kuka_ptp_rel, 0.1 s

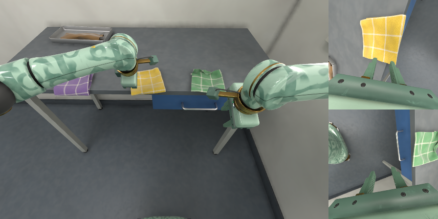R joints 111 51 -113 133 92 -87 21, 431 -199 938, 33 0 -94, 94 0 33, 44. L joints 86 27 -84 91 81 -96 6, 615 120 925, 47 4 -88, -88 -2 -47, 36. Torso joints 296. Base. Head 0 52. Camera 158 0 1324, 62 0 -79, 0 -100 0

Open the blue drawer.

R: PTP_REL {A1 -1.80, A2 -1.03, A3 -0.36, A4 -0.75, A5 -4.37, A6 0.05, A7 2.15}
L: PTP_REL {A1 -1.01, A2 0.19, A3 -1.00, A4 2.63, A5 -4.91, A6 -0.13, A7 3.56}
